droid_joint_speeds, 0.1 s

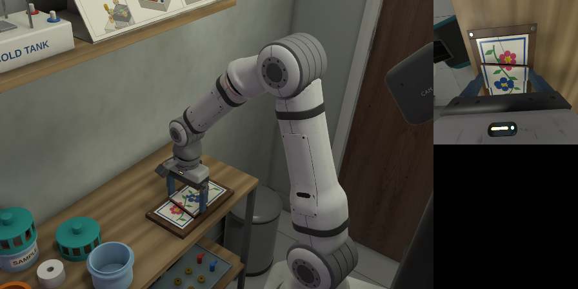R joints 22 15 124 0 40 -98, 439 -158 858, 0 0 -100, 97 -25 0, 99. Torso joints 393. Camera 61 656 1643, 29 -78 -56, -93 -37 5

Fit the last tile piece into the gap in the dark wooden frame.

[0.02, 0.04, 0.00, 0.06, -0.02, -0.08, 0.20, 0.000]
